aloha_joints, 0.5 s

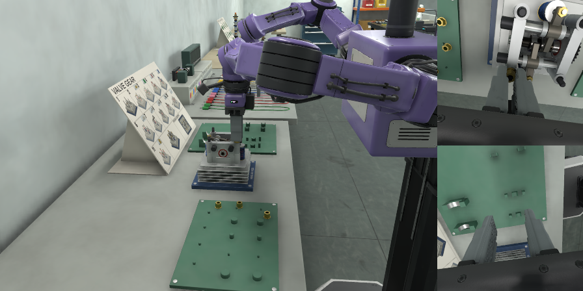R joints 151 64 37 124 -38 -99 -11, 407 -277 174, 0 -1 -100, -100 4 0, 40. L joints 107 26 79 105 -46 -100 -76, 437 28 136, 0 0 -100, -6 -100 0, 12. Torso joints 699. Base. Camera 379 941 496, 11 -91 -39, -99 -11 -3
[1.860, 0.449, 1.382, 1.832, -0.799, -1.742, -1.322, 0.13, 2.636, 1.125, 0.647, 2.169, -0.670, -1.728, -0.184, 0.43, 0.699, 0.000, 0.000, 0.000]

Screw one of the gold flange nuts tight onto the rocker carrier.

[1.628, 0.464, 1.619, 1.832, -0.847, -1.994, -2.474, 0.08, 2.636, 1.125, 0.647, 2.169, -0.670, -1.728, -0.183, 0.43, 0.699, 0.000, 0.000, 0.000]
